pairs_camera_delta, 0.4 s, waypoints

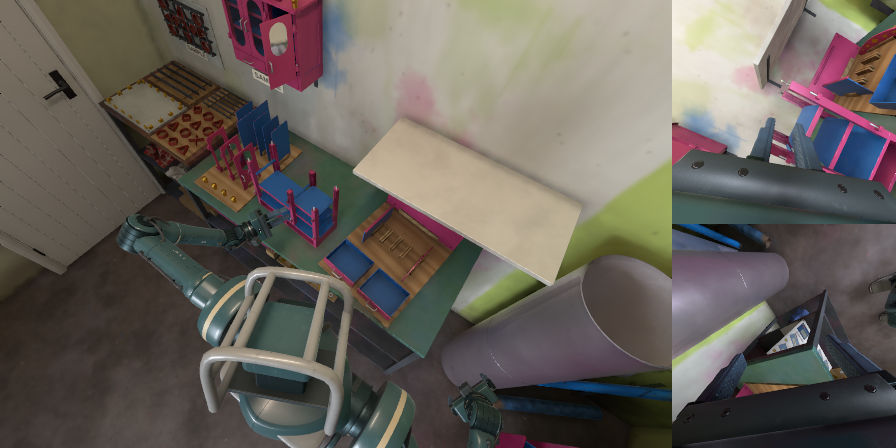R 402 505 954, 21 17 96, -79 61 6, 110. L -183 -38 1125, 87 -43 23, 13 65 75, 26. Base. Camera 1234, 3 -51 -86

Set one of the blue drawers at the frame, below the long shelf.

R: position x=+0 y=+0 z=+0 | L: position x=+2 y=+15 z=+24 rotation rx=-17.2 ry=+2.4 rz=-19.0 | base forward=+0 left=+0 turn_left=+0.0
